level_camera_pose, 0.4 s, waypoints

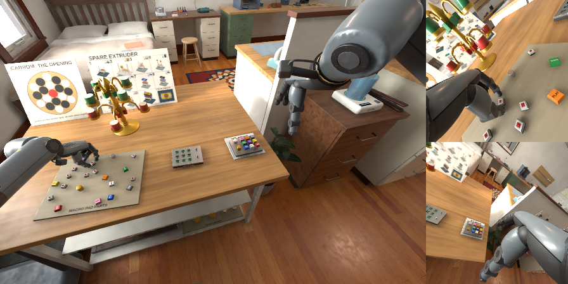R 183 263 351, 0 100 0, 7 0 100, 96, tips 17 -13 122, 29 106 123, 6 107 125, -18 107 121. L -509 580 450, 2 100 3, -25 4 -97, 9, tips 16 -29 123, 25 -64 125, 6 -44 75, -13 -40 66. Camera 1405, 0 72 70, 100 0 0
R546566338500600500507500600096t500500500i500500500m500500500r500500500 L373645362502600503475504403009t500500500i500500500m500500500r500500500

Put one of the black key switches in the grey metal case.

L373645362502600503475504403002t500496500i499505500r500500499
